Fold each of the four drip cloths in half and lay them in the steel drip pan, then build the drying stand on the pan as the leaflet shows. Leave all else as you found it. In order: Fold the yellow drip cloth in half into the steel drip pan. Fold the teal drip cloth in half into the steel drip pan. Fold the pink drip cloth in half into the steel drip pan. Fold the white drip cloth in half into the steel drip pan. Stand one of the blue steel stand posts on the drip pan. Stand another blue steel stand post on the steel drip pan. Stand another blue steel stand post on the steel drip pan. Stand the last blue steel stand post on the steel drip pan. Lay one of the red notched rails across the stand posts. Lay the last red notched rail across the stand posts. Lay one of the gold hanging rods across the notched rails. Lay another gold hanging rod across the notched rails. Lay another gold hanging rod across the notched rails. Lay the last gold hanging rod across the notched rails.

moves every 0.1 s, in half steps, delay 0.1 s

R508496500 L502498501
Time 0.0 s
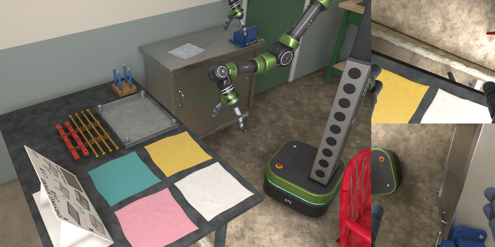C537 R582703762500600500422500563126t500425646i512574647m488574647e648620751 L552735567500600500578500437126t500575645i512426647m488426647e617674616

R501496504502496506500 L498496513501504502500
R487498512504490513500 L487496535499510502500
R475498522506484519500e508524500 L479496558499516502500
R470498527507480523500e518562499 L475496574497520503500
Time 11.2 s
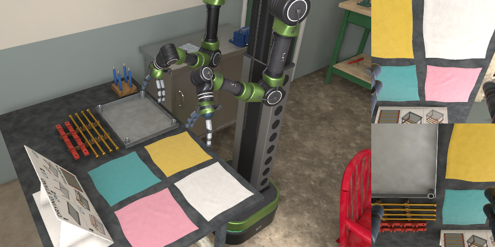C537 R461713593479597485564502423126t500425646i512574647m488574647e534693651 L515713514479597485550498413126t500575645i512426647m488426647e595693562

hold
hold
hold
R500504500 L500502500
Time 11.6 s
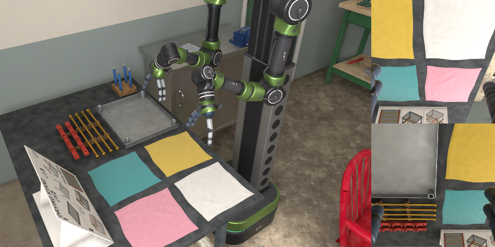C537 R461713593479597485564502423126t500425646i512574647m488574647e534693650 L515713514479597485550497413126t500575645i512426647m488426647e594693562

R502510501e500512500 L502510501e500512500
R505524503e500528500 L505524503e500528500
R505542503e500544500 L503544503e500544500
R502558501e501552502 L502558501e502552499
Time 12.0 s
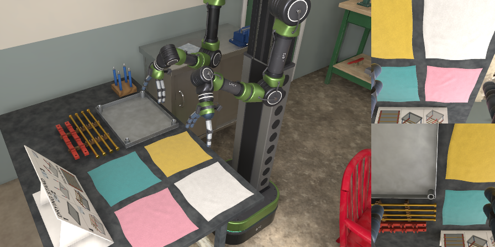C537 R461716593479597485564502423126t500425646i512574647m488574647e534696651 L515716514479597485550497413126t500575645i512426647m488426647e594696562

R500566500e503554503 L501566502e502554501
R500564500e501554502 L500562500e502554501
R501558502e501554502 L502556501e500554500
R502552501e500554500 L502552501e500554500
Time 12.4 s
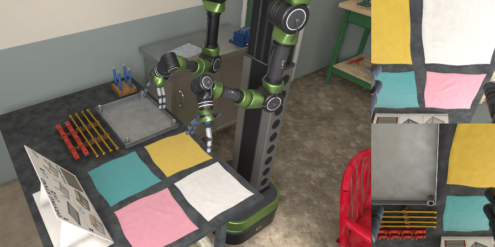C537 R461726593479597485564502423126t500425646i512574647m488574647e534705651 L515726514479597485550497413126t500575645i512426647m488426647e595705562

R502550501e499554498 L502550501e500554500
R502550501e499554498 L502552501e498554501
R501552502e499554498 L502552501e498554499
R501552502e499554498 L502552501e498554499
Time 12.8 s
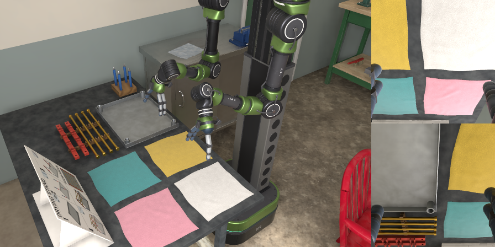C537 R461736593479597485564502423126t500425646i512574647m488574647e534714651 L515736514479597485550497413126t500575645i512426647m488426647e595714562

R501550502e499554498 L501550502e498554499
R502544501e497554497 L501544502e496554499
R502530501e496546495 L501530502e493546498
hold
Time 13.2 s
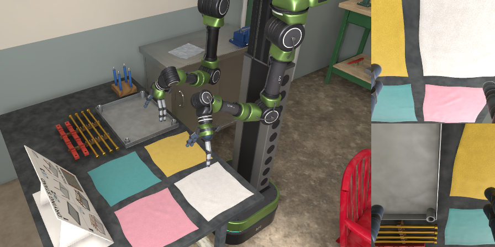C537 R461743593479597485564502423126t500425646i512574647m488574647e534723651 L515743515479597485550497413126t500575645i512426647m488426647e595723562

hold
hold
hold
R504502499502494499500t500502501i500499501m500499501 L501504504499506498500t500498501i500502501m500502501
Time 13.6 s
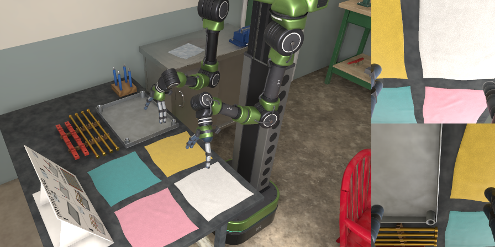C537 R461744593479597485564502423126t500425646i512574647m488574647e534724651 L515744515479597485550497413126t500575645i512426647m488426647e594724562

R507506496502488499500t500507503i500495502m500495502 L498506507499514498500t500493503i500506502m500506502
R509508493504480499500t500503501i500498501m500498501 L496508509499522496500t500497501i500502501m500502501
R510508493504476499500t500509503i500493502m500493502 L495508512499526496500t500491503i500507502m500507502
R512508492504474499500t500499498i500500499m500500499 L494508514498528494500t500501498i500500499m500500499
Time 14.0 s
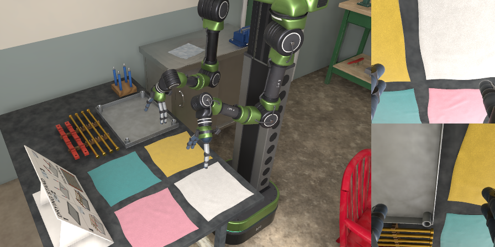C537 R462745592481597485571503429123t500430648i512571648m488571648e534724651 L514745516479597487541496409123t500570647i512430648m488430648e595724562

R514510492506472498500t500500498i500498499m500498499 L494510516498530494500t500500498i500502499m500502499
R514510490506470498500t500498497i500500498m500500498 L492512517498534494500t500501497i500500498m500500498
R514512490506468498500t500502499i500498499m500498499 L493512519500536494500t500498499i500502499m500502499
R514512490506466498500t500504499i500497499m500497499 L491512519500538494500t500496499i500503499m500503499
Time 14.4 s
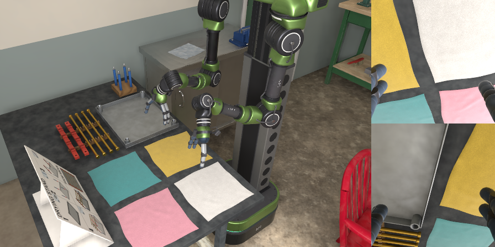C537 R464747590484598485581504442120t500431646i512568647m488568647e536724653 L513747518481598490523494403119t500569645i512433647m488433647e597724563

R516512489506464498500t500505500i500496500m500496500 L491512519500540494500t500495500i500504500m500504500
R515512487506462500500t500505500i500496500m500496500 L491514519498542494500t500495500i500504500m500504500
R517514487506462500500t500505500i500492500m500492500 L492514521498542492500t500495500i500505500m500505500
R517514487508462500500t500505500i500496500m500496500 L490514522498542492500t500495500i500505500m500505500
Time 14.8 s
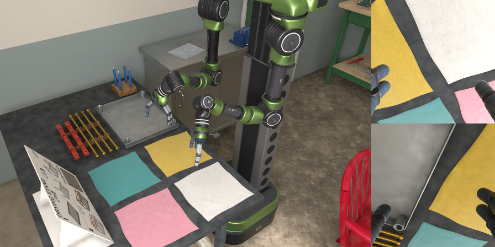C537 R467749588488598486592506460108t500437646i512563647m488563647e537724655 L511750521483598494500494400108t500563645i512437647m488437647e600724563

R517514487508460498500t500505500i500493500m500493500 L490514522498544492500t500495500i500508500m500508500
R517514487508460498500t500505500 L490514522498544494500t500495500i500505500m500505500
R517514487508460498500t500505500i500492500m500492500 L490514522500544494500t500495500i500508500m500508500
R517514487508460498500t500505500i500496500m500496500 L490514522500544492500t500495500i500505500m500505500
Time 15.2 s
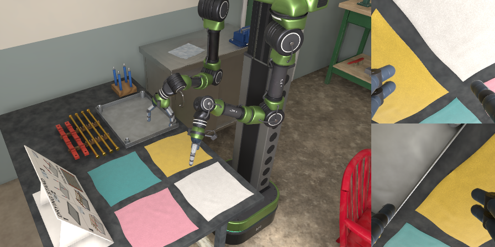C537 R469752586492599489598506482096t500443646i512556647m488556647e538724657 L509752525486599497475493403095t500557645i512444647m488444647e601724564

R517514487508460498500t500505500i500493500m500492500 L490514522500544492500t500495500i500505500m500505500
R517514487506460498500t500505500i500496500m500496500 L490514522498544492500t500495500i500505500m500505500
R517514487506460498500t500505500i500492500m500492500 L490514522498544494500t500495500i500505500m500505500
R517514487506462498500t500505500i500496500m500496500 L490514522498542494500t500495500i500505500m500505500
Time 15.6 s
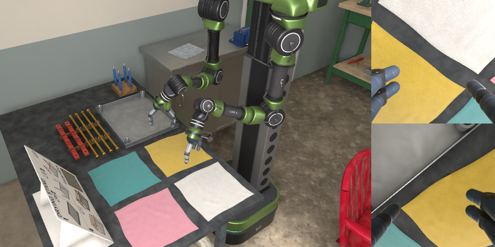C537 R472755583496600492600505508081t500449645i512548647m488548647e539724658 L507755529491600499449495414082t500551645i512451647m488451647e602724564

R517514487508462498500t500505500i500495500m500495500 L490514522500542494500t500495500i500505500m500505500
R517514487508464498500t500505500i500495500m500495500 L491512519500540494500t500495500i500505500m500505500
R515512487506466498500t500505500 L490512517500538494500t500495500i500505500m500505500
R516512489506468498500t500505500i500495500m500495500 L490512517498536494500t500495500i500505500m500505500
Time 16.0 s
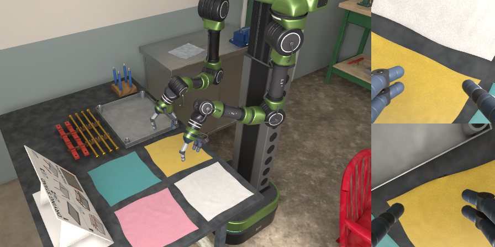C537 R475757581498600496596503528071t500455645i512543647m488543647e539724658 L505757532495600500431497428071t500545645i512457647m488457647e602724564

R514510490506470498500t500505500i500495500m500495500 L492512517498534494500t500495500i500505500m500505500
R514510492506470498500t500505500i500495500m500495500 L492510517498532494500t500495500i500505500m500505500
R512508490504474499500t500505500i500495500m500495500 L494508514499530496500t500495500i500505500m500505500
R510508493504476499500t500505500i500495500m500495500 L494508514499526496500t500495500i500505500m500505500
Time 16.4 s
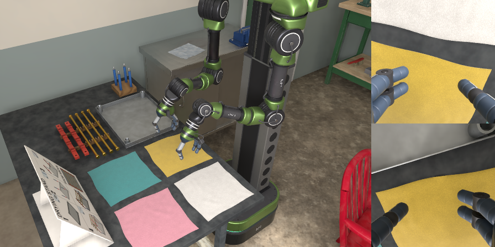C537 R477759580499600499591501542061t500460645i512538647m488538647e539724658 L504759534498600500420499440061t500540645i512462647m488462647e601724563

R509508493504480499500i500497500m500497500 L495506512499522496500i500503500m500503500
R507504496502486499500t500512498i500491499m500491499 L498504509499516498500t500488498i500509499m500509499
Rt500504499i500497499m500497499 Lt500496500i500503500m500503500
Rt500499500i500499500m500500499 Lt500489498i500509499m500509499
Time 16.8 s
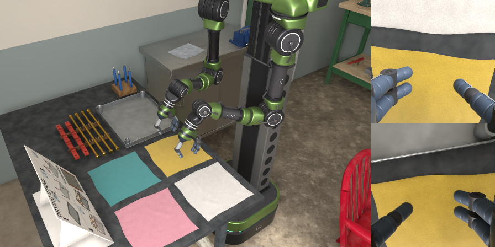C537 R478760579500600500586500551045t500469644i512532646m488531646e539724658 L503760536500600499414500449045t500531644i512468646m488468646e601724563

Rt500495501i500503500m500503500 Lt500505501i500497500m500497500
Rt500497501 Lt500505501
hold
R502500501 L501500502
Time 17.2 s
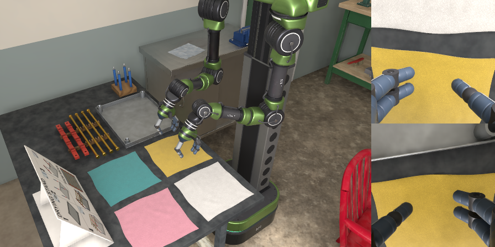C537 R478760579500600500586500551052t500465645i512534646m488534646e539724658 L503760536500600500414500449052t500535646i512466646m488466646e601724563

R502508501 L501508502
R502516501 L502516499
R502528499 L502526499
R502534499 L502532499502498499500
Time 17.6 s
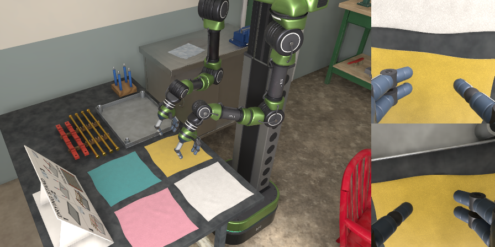C537 R478762579500600500586500551052t500465646i512534646m488534646e539724659 L503762535500600500414500449052t500535646i512466646m488466646e601724564

R502538499 L502538499
R502540499 L502540499
R502540499 L502540499
R502538499 L502538501
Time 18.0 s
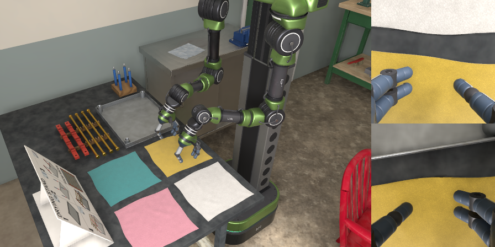C537 R478770578500600500586500551052t500465646i512534646m488534646e540724659 L503769535500600501414501449053t500535646i512466646m488466646e602724564

R502534499 L502534501
R502528501 L502528501
R502518501 L502518501
hold
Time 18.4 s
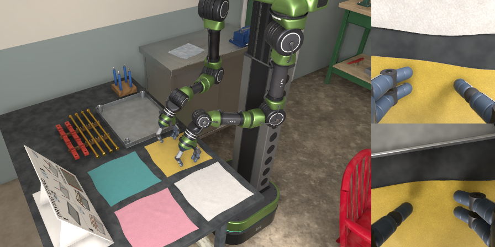C537 R478774578500600500586500551052t500465646i512534646m488534646e540724660 L504774535500600501414501449053t500535646i512466646m488466646e602724564

hold
hold
R500502500 L502502499
hold
R500504500 L500504500
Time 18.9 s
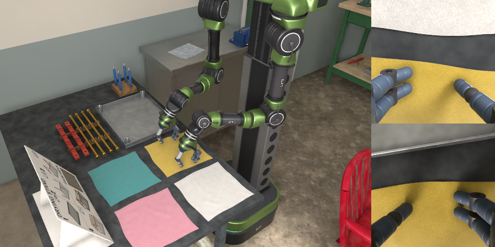C537 R478775578500600500586500551053t500465646i512534646m488534646e540724660 L504774535500600501414500449053t500535646i512466646m488466646e603724564

R502504501 L501504502
L501504502
hold
Ri500500501m500501501 Li500500501
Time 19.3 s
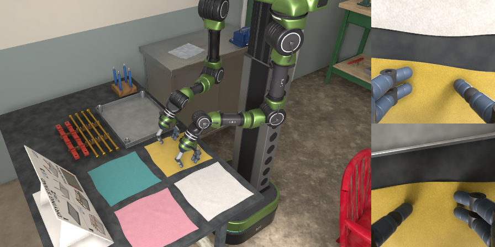C537 R478775578500600500586500551052t500465646i512534646m488534646e540724660 L504775535500600500414500449052t500535646i512465646m488466646e602724564

Lm500500501
hold
Li500501501
R500504500500500500500
R500504500501500498500 L501504502501500498500
Rt500502500i500498500m500499500 Lt500497500i500503500m500503500
Rt500508498i500494499m500494499 Lt500491498i500507499m500507499
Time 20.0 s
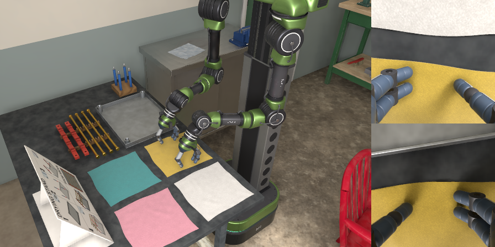C537 R478775578501600501586499551052t500465645i512535647m488534647e539724659 L504775535501600501414502449052t500535646i512466647m488466647e602724564

R502504501t500513497i500489498m500489498 Lt500485497i500511498m500512498
Rt500515497i500487498m500488498 L502504501t500485497i500511498
Rt500517496i500483497m500485497 Lt500487497i500514498m500511498
Rt500510498i500488498m500491498 Lt500494499i500510499m500506499
